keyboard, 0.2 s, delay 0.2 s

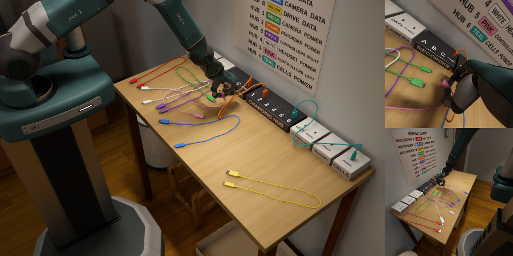R 67 847 1059, -13 99 -2, 91 13 40, 2, tips 18 34 106, 18 58 108, 6 45 63. Base. Camera 897, -3 68 73, 100 5 0

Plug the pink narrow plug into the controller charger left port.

> d7 f10 s1 k2 q6 l4 x2
